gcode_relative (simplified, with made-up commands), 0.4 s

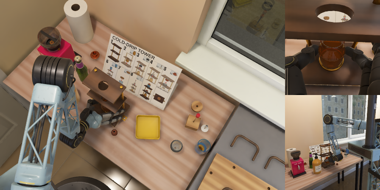R 568 329 85, 87 25 -43, 27 -96 0, 58, tips 0 -43 176, 30 98 175, 0 38 178, -30 98 175. Base. Camera 364 -162 1505, 26 27 -93, 77 -64 3

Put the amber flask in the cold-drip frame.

G91 G1 X3.8 Y1.4 Z-10.7 A0.0 B0.4 C-0.1 S43.5
